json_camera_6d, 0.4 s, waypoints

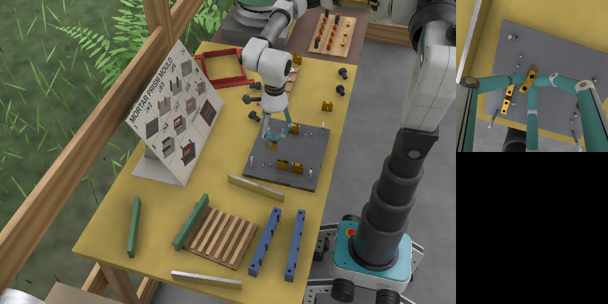R 141 -37 1450, 3 69 72, 52 -63 58, 6, tips 0 -15 199, 4 4 198, -5 4 198. Base. Camera 1166, -4 -67 -74
{"arm": {"position": [0.141, -0.037, 1.450], "rotation": [-0.854, -0.354, 0.381, 0.519, -0.628, 0.581], "gripper": 0.006, "thumb": [0.000, -0.015, 0.199], "index": [0.004, 0.004, 0.198], "middle": [-0.005, 0.004, 0.198]}, "base": [0.000, 0.000, 0.000]}

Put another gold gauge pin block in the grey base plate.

{"arm": {"position": [0.127, 0.002, 1.454], "rotation": [-0.947, -0.211, 0.243, 0.320, -0.688, 0.651], "gripper": 0.011, "thumb": [0.000, 0.009, 0.190], "index": [-0.003, -0.014, 0.192], "middle": [0.002, -0.013, 0.192]}, "base": [0.000, 0.000, 0.000]}
